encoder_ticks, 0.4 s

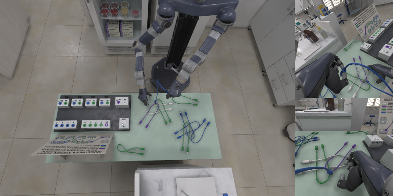R joints 63 43 -70 78 58 -48 24, 596 -265 776, 15 55 -82, 97 -25 0, 17, tips 17 25 106, 17 70 108, 6 44 74, -10 40 66, -22 39 60. L joints -32 78 0 46 0 -85 21, 623 -158 1028, -6 -21 -98, -97 26 0, 3, tips 16 -34 106, 18 -58 109, 6 -45 62, -11 -43 56, -22 -42 51. Torso joints 507. Base. Camera 1026 -303 1963, -36 1 -93, -7 100 4
2764,2533,1252,2933,2713,1505,2319,17,17,25,106,17,70,108,6,44,74,-10,40,66,-22,39,60,1687,2932,2043,2575,2051,1079,2290,3,16,-34,106,18,-58,109,6,-45,62,-11,-43,56,-22,-42,51,507,0,0,2048

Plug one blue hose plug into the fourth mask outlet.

2786,2548,1284,2921,2811,1475,2249,17,17,25,107,17,70,108,6,44,74,-10,40,65,-22,39,60,1687,3017,2043,2517,2052,1051,2289,0,19,-52,96,23,-39,96,6,-45,63,-10,-43,56,-22,-42,51,507,0,0,2048
